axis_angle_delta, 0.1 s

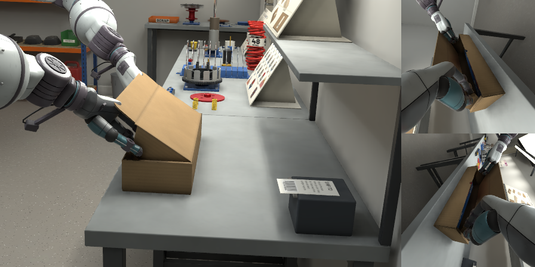R 671 -202 840, 74 -15 -65, 20 98 0, 0, tips 21 48 152, 29 65 153, 6 67 152. L 672 198 846, 76 12 -63, -16 99 0, 0, tips 21 -48 152, 32 -65 153, 5 -64 153. Base. Camera 849 -1324 1221, -3 96 -29, 100 5 4

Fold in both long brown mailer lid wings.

right position: 0.1 -0.1 -0.3; rotation: -0.20 0.85 -0.49 0.8; thumb: 0.6 3.2 -1.5; index: 0.0 -2.1 -1.0; middle: 0.1 -1.1 -0.5
left position: 0.1 0.0 -0.3; rotation: 0.08 0.95 0.29 1.0; thumb: 0.6 -3.6 -1.7; index: -0.3 1.7 -0.8; middle: 0.2 1.3 -0.7
base: 0.0 0.0 0.0
